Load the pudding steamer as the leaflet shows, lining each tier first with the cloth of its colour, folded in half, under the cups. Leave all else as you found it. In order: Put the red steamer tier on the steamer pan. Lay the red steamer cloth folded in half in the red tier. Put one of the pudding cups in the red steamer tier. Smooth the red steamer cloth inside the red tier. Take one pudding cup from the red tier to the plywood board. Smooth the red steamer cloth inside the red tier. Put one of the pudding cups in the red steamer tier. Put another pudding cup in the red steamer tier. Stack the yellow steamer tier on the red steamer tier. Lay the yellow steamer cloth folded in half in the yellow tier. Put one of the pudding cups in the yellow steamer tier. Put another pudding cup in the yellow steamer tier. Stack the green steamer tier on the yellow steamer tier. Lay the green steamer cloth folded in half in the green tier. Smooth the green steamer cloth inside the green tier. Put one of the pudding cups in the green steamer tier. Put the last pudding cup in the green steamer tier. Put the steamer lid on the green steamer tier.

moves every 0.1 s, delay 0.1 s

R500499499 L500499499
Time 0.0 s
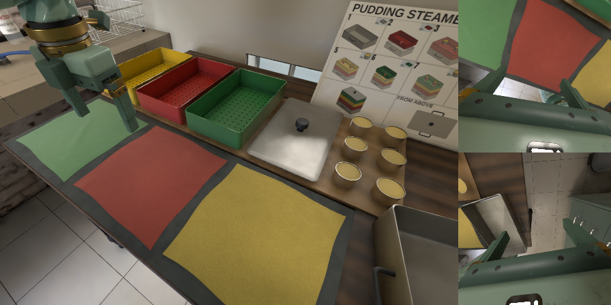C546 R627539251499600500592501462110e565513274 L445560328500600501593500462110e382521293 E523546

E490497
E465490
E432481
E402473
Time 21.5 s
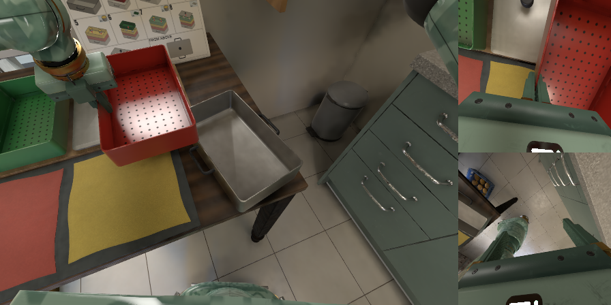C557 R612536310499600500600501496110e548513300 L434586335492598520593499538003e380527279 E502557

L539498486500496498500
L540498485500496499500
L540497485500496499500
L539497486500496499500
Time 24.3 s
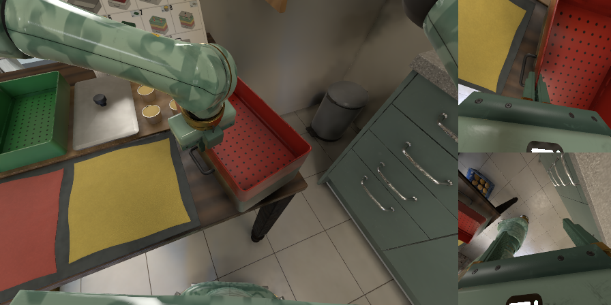C557 R612537310499600500600501496110e548514300 L488597317491598519584498554003e423523306 E502557

L500499499500500500527
hold
hold
hold
L500495499500500500503
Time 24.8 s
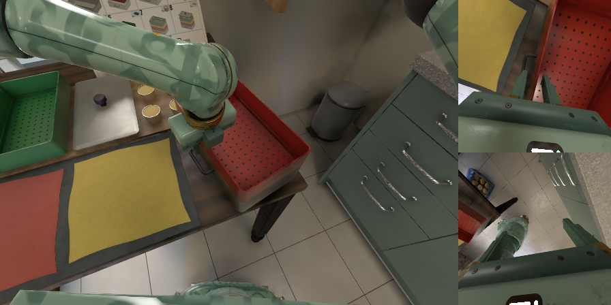C557 R612537310499600500600501496110e548514300 L488597317490598519584498554030e423522306 E502557

L500487499
L500476500501500500505
L500467501
L498467506499498500504
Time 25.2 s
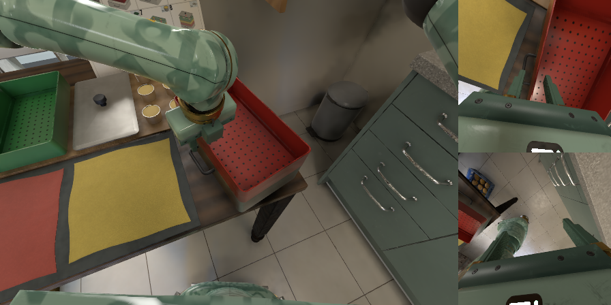C557 R612537310499600500600501496110e548514300 L488591317491598519584497554038e423518305 E502557

L495475516497495498500
L492484525496492497503
L489491531495490497500
L488494535494489496500
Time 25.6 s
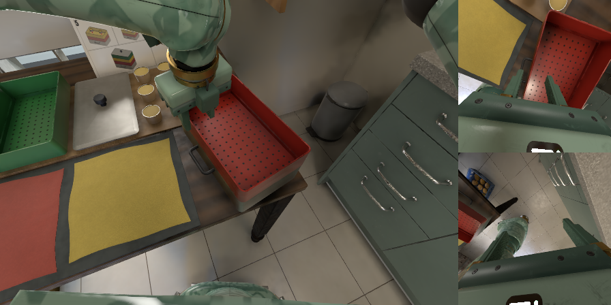C557 R612537310499600500600501496110e548514300 L486580324492599515580497560045e420513302 E502557

L488495536494488495500e497512503
L489496534495489496504
L491496530496491497500
L493496525497492497500
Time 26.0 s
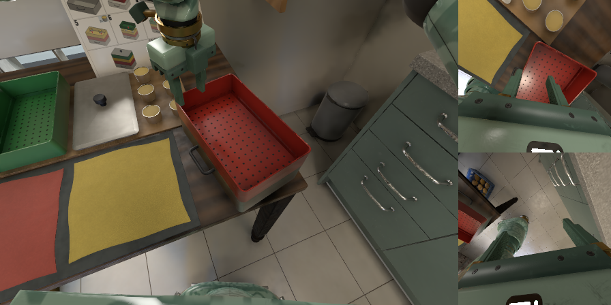C557 R612537310499600500600501496110e548513300 L480578339497600504568499573049e418516303 E502557

L495497518498494498500
L496498511499496499500
hold
hold
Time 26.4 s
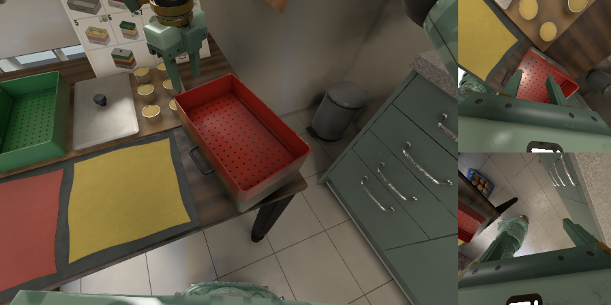C557 R612537310499600500600501496110e548513300 L478576348500600500561501579049e420518304 E502557

L500499500
hold
hold
hold
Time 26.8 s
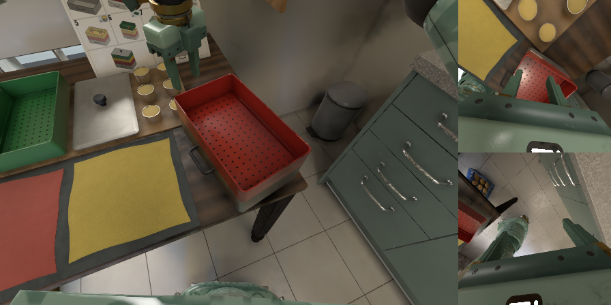C557 R612537310499600500600501496110e548513300 L478576349500600500560500580049e420518304 E502557

R502499498500501499500
R505499496499503498500
R509499495499505497500
R513498493499506495500
R516497490498508493500e506508503
